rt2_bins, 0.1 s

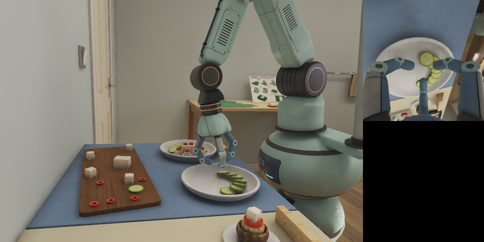R 292 127 45, -19 9 -98, -80 57 21, 41, tips 0 -28 132, 25 15 133, -25 14 132. Base. Camera 525 780 309, -17 -96 -20, -98 17 3

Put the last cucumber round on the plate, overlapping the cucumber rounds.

0 136 130 129 126 127 115 182 128 128 128 128 128 128 128 128 128 128 128 128
